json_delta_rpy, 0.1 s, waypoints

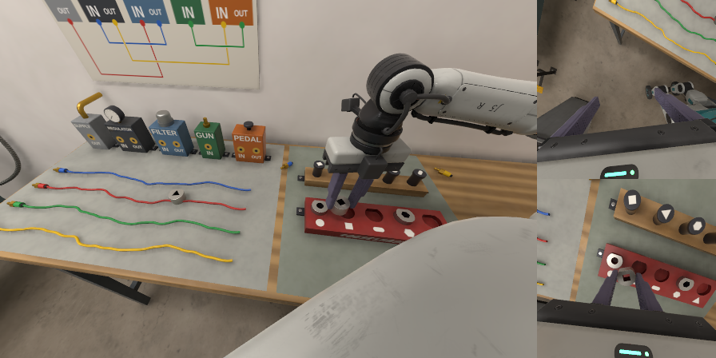R 293 -310 86, 0 0 -100, -43 -90 0, 41. L 365 474 282, 0 0 -100, 0 -100 0, 128. Base. Head -28 46. Camera 141 -38 436, 61 -32 -72, -47 -88 0

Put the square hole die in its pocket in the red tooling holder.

{"right": {"position": {"x": -1.6, "y": -13.8, "z": -2.0}, "rotation": {"roll": -0.2, "pitch": 0.1, "yaw": -9.0}, "grip": 0.22}, "left": {"position": {"x": -0.5, "y": -0.1, "z": 0.3}}, "head": {"pan": 0.4, "tilt": 0.0}}
